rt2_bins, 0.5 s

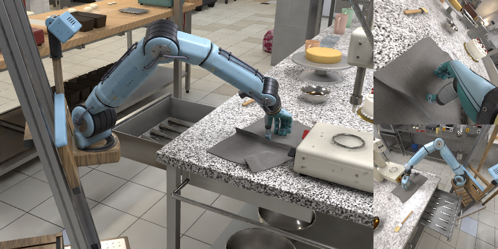R 863 -211 179, 2 1 -100, 78 63 2, 59, tips 14 11 124, 21 85 126, 4 85 125, -12 85 122, -28 86 109. Camera 170 -1552 889, 24 88 -42, 97 -26 2

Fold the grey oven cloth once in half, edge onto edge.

0 64 84 128 127 127 140 89 128 127 128 128 128 128 128 128 128 128 128 128 128 128 128
